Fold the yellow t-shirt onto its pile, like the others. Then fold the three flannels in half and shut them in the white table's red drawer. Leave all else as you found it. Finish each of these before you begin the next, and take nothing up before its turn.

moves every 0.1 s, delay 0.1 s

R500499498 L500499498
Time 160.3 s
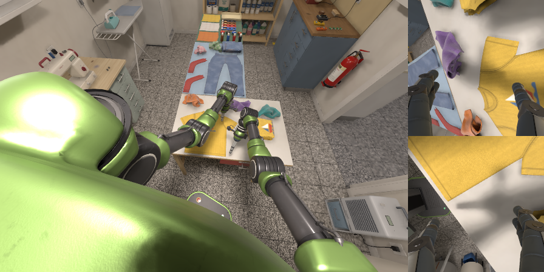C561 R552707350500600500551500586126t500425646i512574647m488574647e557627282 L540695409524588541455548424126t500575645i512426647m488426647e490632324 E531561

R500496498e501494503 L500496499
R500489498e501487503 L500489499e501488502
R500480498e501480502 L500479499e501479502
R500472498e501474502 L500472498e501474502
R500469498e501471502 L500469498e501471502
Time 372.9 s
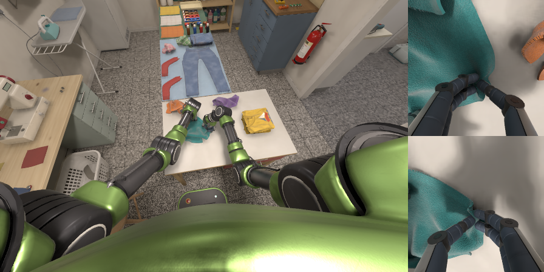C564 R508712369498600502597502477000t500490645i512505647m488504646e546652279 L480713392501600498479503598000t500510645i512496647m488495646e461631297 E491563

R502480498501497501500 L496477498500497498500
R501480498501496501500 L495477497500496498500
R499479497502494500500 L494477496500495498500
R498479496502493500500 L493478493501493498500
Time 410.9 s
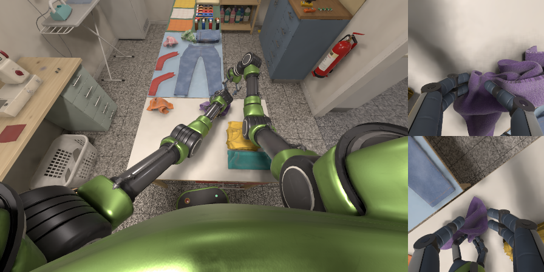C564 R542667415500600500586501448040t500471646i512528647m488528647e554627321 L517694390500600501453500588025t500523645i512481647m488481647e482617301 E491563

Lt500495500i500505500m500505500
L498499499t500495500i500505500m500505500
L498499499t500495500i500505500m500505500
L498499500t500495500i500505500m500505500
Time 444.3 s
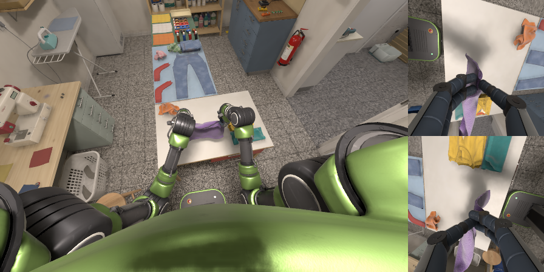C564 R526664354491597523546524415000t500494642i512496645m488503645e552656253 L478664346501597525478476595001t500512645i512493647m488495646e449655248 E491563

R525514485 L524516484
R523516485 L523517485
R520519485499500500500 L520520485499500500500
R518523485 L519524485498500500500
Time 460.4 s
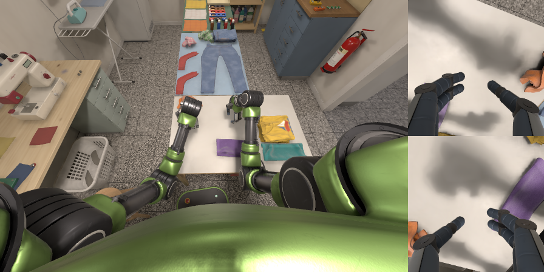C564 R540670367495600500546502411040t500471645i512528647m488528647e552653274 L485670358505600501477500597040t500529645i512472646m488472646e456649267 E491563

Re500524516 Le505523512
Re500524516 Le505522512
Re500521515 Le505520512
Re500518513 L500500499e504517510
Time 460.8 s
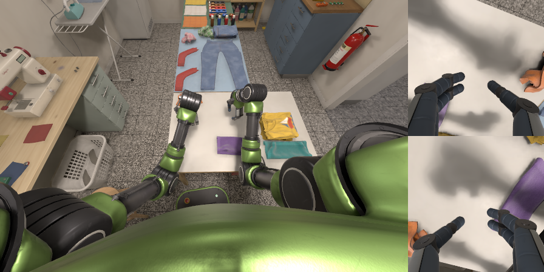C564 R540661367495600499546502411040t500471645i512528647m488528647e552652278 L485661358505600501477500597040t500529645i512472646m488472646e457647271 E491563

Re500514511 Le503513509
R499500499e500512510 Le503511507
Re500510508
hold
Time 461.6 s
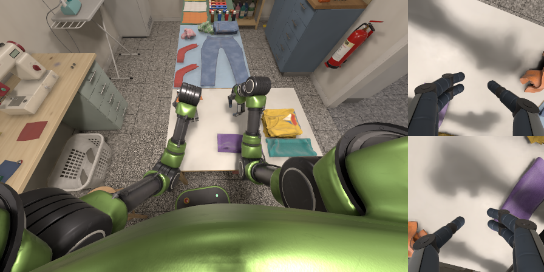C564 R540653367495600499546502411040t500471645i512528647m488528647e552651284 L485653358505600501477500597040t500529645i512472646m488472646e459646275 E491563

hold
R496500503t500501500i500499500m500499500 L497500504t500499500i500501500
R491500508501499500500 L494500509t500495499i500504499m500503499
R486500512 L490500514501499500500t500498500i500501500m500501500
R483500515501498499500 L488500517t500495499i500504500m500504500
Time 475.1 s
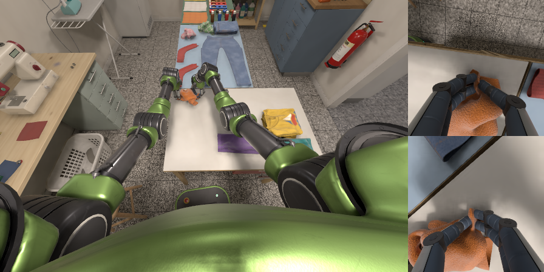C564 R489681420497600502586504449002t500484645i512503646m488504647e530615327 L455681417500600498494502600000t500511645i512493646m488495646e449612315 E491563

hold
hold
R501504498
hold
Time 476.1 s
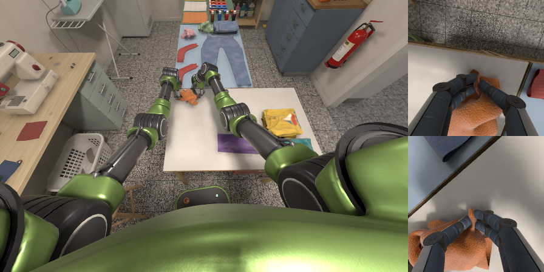C564 R489681419497600502586503449002t500484645i512503646m488504647e531616326 L455681416500600498492502600000t500511645i512493646m488495646e449614314 E491563

R506471490501503499500 L500475490503493499500
R507471489501503499500 L500474489503492499500
R509474487502504500500 L500475487503492499500
R510475485503504501500 L500477485504493499500
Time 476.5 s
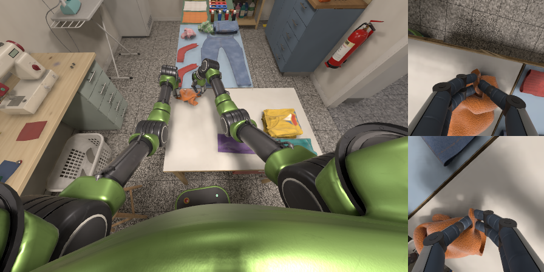C564 R491673417498600503585503447002t500485645i512503646m488504647e532621323 L454674414502600501485499599000t500511645i512493646m488495646e449620309 E491563

R512477482503504502500 L501477482504495500500
R513476479503504502500 L503477478504496500500
R514477475503504502500 L504477474504496500500
R515478473504505502500 L506479470505496499500
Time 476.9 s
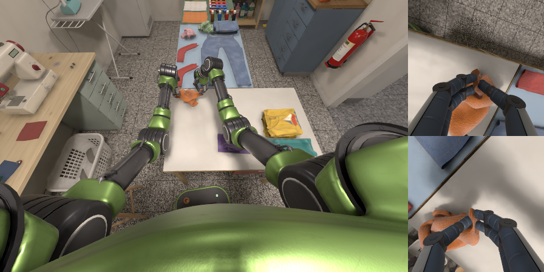C564 R495665412497600506582506443002t500485645i512503646m488504647e534628317 L455667409502600506478495598000t500511645i512494646m488495646e450627303 E491563

R515481471504505502500 L507481467505497499500
R516483470504505502500 L508482465504497499500
R516486469503504502500 L509484464504497499500
R517488469503504502500 L510486463503497499500
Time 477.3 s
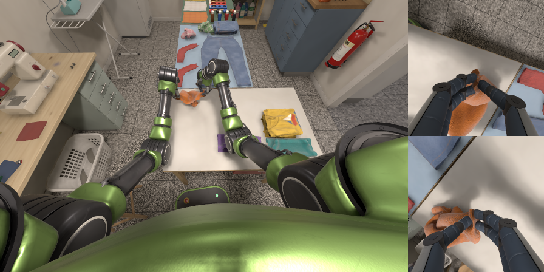C564 R499659404495599511579511440002t500484645i512503646m488504647e537636309 L457660400502599512475489596000t500511645i512494646m488495646e450635295 E491563

R516491470502504501500 L510489464503497499500
R515493471502504501500 L509490465503497500500
R513495473502503501500 L508492468503498500500
R511497476502502501500i500481489 L508494472
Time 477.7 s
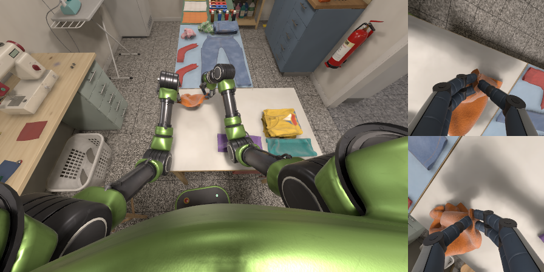C564 R504655395494599514576514437002t500484645i512503646m488504647e540642301 L460656389503599516471486595000t500511645i512494646m488495646e451641286 E491563

R508498483 L505496481501499500500
L503498489
hold
hold
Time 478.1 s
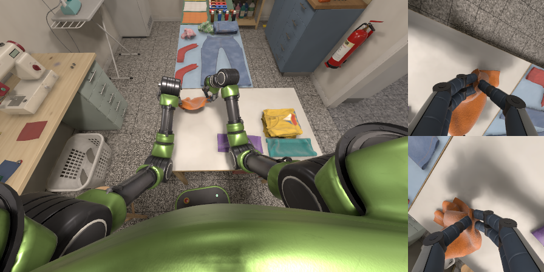C564 R507655389493598516575516436002t500484645i512503646m488504647e542645296 L462655383503598518470484594000t500511645i512494646m488495646e452644281 E491563

hold
hold
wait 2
L500500499
L500500500
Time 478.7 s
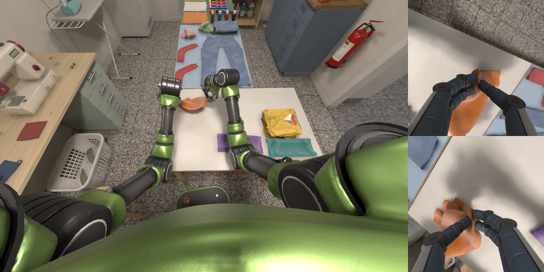C564 R508655389493599516575516436002t500484645i512503646m488504647e542645295 L462655382503598517470484594000t500511645i512494646m488495646e452644281 E491563

hold
hold
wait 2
R500497499 L500497499
R500492499e500492501 L500492499e500493500
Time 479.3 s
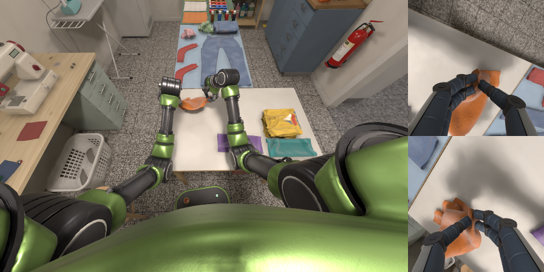C564 R508655389493599516575516436002t500484645i512503646m488504647e542645295 L462655382503598517470484594000t500511645i512494646m488495646e452644281 E491563

R500485499e500485501 L500485499e500485500
R500477499e500477501 L500477499e500478500
R500472499e500473502 L500472498e500474501
R500466499e499471503 L500466498e500471503
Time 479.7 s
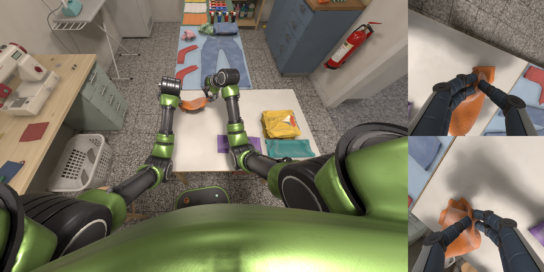C564 R508654389493599516575516436002t500484645i512503646m488504647e542646295 L462655382503598517470484594000t500511645i512494646m488495646e452645281 E491563

R500467499e499470503 L500467499e500471502
R499467499e499470503 L500467499e500470502
R499469499500501500500e499471502 L500469499e500471501
R500471499e500471501 L500471499e500471501
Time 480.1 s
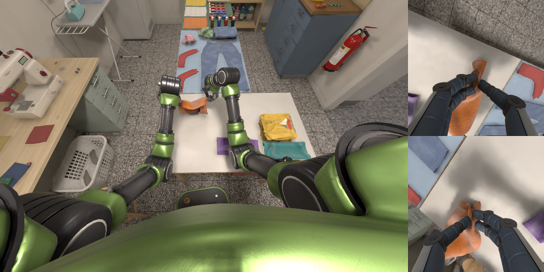C564 R508653389493599516575516436002t500484645i512503646m488504647e542646296 L462653382503598517470484594000t500511645i512494646m488495646e452645282 E491563

R500471499e500471501 L500472499e500471501
R500471499e500471501 L500471499e500471501
R500472499e500471501 L500472499e500472500
R500471499e500471501 L500471499e500472501
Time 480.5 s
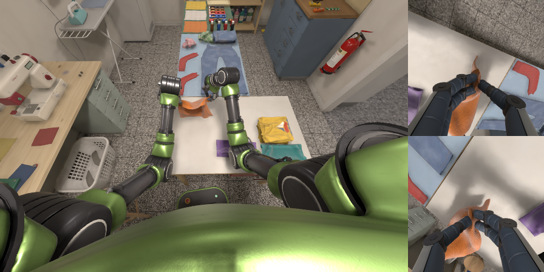C564 R508653389493599516574516435002t500485645i512503646m488504647e542646296 L462653382503598517470484594000t500511645i512494646m488495646e452645282 E491563

R500471499e500471501 L500471499e500472501
R500472498e500472500 L500472499e500472500
R500471498e500471501 L500471499e500471501
R500471498e500471501 L500471499e500471500
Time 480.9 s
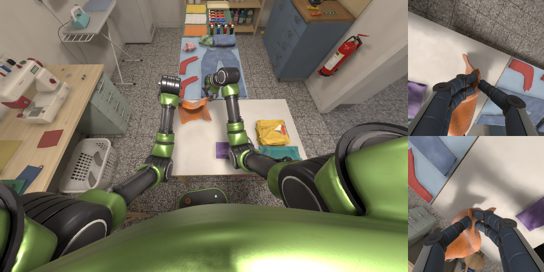C564 R508653389493599516574516435002t500485645i512503646m488504647e542646296 L462653382503598517470484594000t500511645i512494646m488495646e452645282 E491563

R500471499e500471501 L500471499e500471500
R500470499e500471502 L499470499e500471501
R500471499e500471501 L499471499e500472501
R499471499e500471501 L499471499e500472500
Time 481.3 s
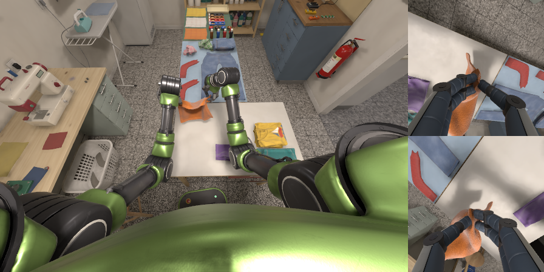C564 R508653389493599516574516435002t500485645i512503646m488504647e542646296 L462653382503598517470484594000t500511645i512494646m488495646e452645282 E491563

R499474499e500472500 L500474498e499472499
R499479499e501473498 L500479498e499474497
R500485498e501481498 L500486498e499481498
L500492499
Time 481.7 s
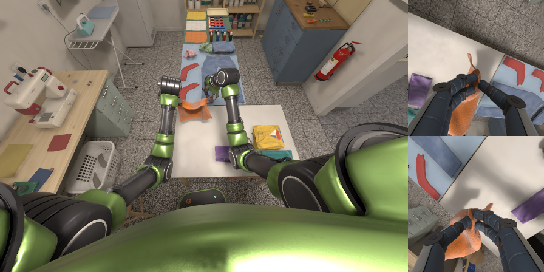C564 R507654389493599516574516435002t500485645i512503646m488504647e542646296 L462655382503598517470484594000t500511645i512494646m488495646e452645281 E491563

hold
R500498499
hold
hold
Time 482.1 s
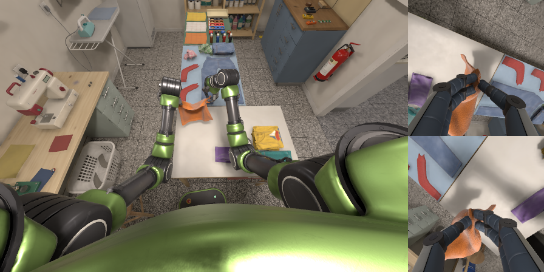C564 R508655389493599516574516435002t500485645i512503646m488504647e542645295 L462655382503598517470484594000t500511645i512494646m488495646e452644281 E491563

hold
hold
hold
R500499499
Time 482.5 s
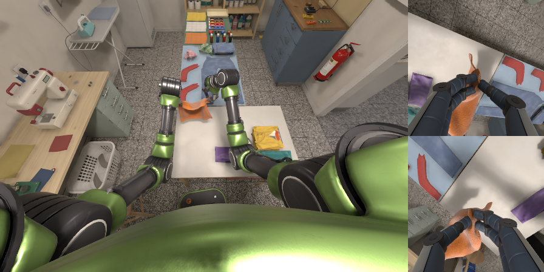C564 R508655389493599516574516435002t500485645i512503646m488504647e542645295 L462655382503598517470484594000t500511645i512494646m488495646e452644281 E491563

hold
hold
hold
hold
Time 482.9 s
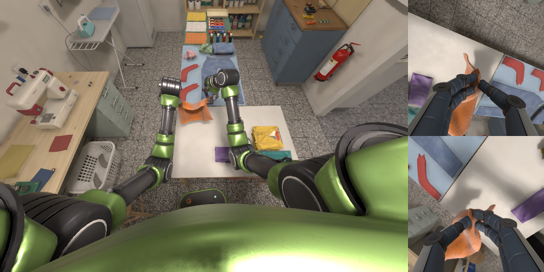C564 R508655389493599516574516435002t500485645i512503646m488504647e542645295 L462655382503598517470484594000t500511645i512494646m488495646e452644281 E491563

hold
hold
hold
hold
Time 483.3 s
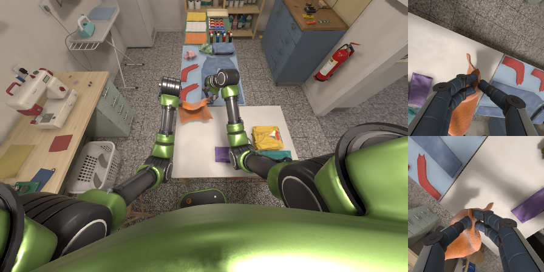C564 R508655389493599516574516435002t500485645i512503646m488504647e542645295 L462655382503598517470484594000t500511645i512494646m488495646e452644281 E491563

hold
hold
hold
hold
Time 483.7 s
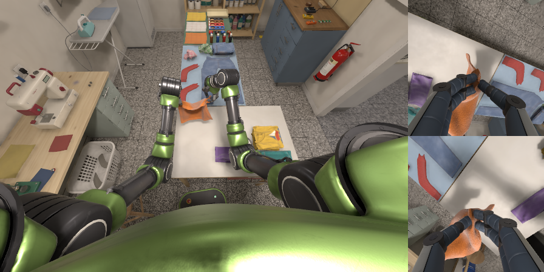C564 R508655389493599516574516435002t500485645i512503646m488504647e542645295 L462655382503598517470484594000t500511645i512494646m488495646e452644281 E491563

hold
hold
hold
hold
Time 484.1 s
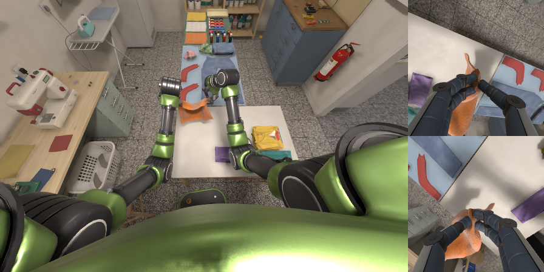C564 R508655389493599516574516435002t500485645i512503646m488504647e542645295 L462655382503598517470484594000t500511645i512494646m488495646e452644281 E491563

hold
hold
hold
hold
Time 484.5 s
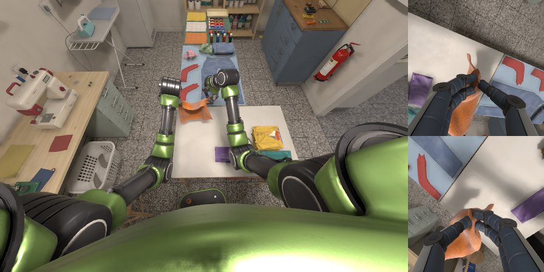C564 R508655389493599516574516435002t500485645i512503646m488504647e542645295 L462655382503598517470484594000t500511645i512494646m488495646e452644281 E491563

hold
hold
hold
R501501494 L501501494501500500500
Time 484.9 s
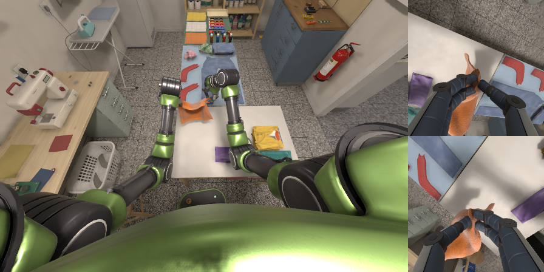C564 R508655389493599516574516435002t500485645i512503646m488504647e542645295 L462655382503598517470484594000t500511645i512494646m488495646e452644281 E491563

R503503490500501501500 L502503489
R505505485501502501500 L502505484
R506506481501503501500 L503506481
R507507478501504501500 L503507478501500500500
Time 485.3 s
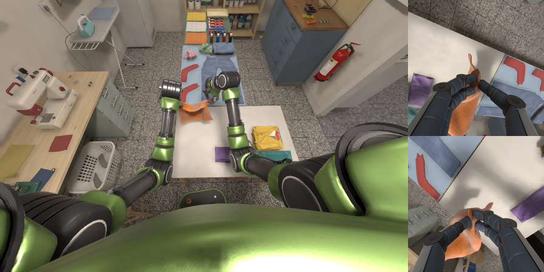C564 R509656386493598516574516434002t500485645i512503646m488504647e543647293 L463656379503598518470484594000t500511645i512494646m488495646e452645278 E491563

R507509476500504501500 L504508476
R508509475500504501500 L504509474
R509510474500504501500 L504510473501500500500
R509511472500504501500 L505511471
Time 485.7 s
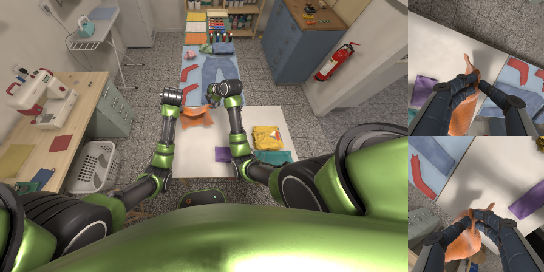C564 R511659379492598517571517431002t500485645i512503646m488504647e544650285 L464659372503598519470483594000t500511645i512494646m488495646e451649272 E491563

R510512471501505501500 L505511470501501500500
R510512470501505501500 L505511469
R510511470501505501500 L505511469501501500500
R509511471500505501500 L505511470
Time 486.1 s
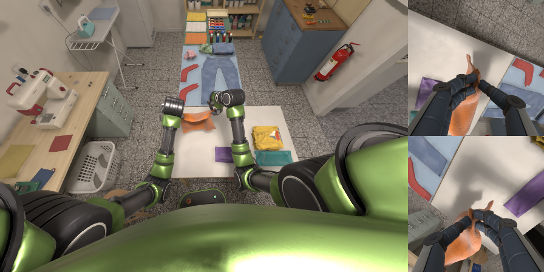C564 R514663370492598518567519428001t500485645i512503646m488504647e547653275 L465663363503598520471482594000t500511645i512494646m488495646e450652263 E491563

R509511471500504501500 L504511471
R509511473500504501500 L504511472501500500500
R509510474501504501500 L504510473
R508509476501504501500 L504509475
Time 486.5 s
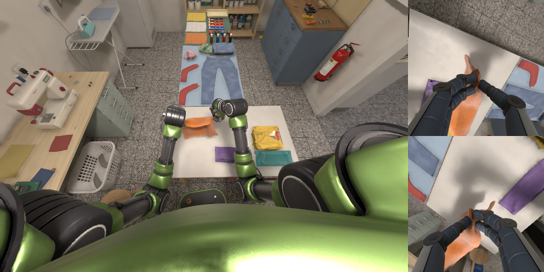C564 R517666362492598519563520425001t500485645i512503646m488504647e550655265 L467667354503598521471481594000t500511645i512494646m488495646e449654254 E491563

R507508478 L504508477
R506507481500503500500 L503507480
R505506484500503500500 L502506483501501500500
R503504489 L501504488
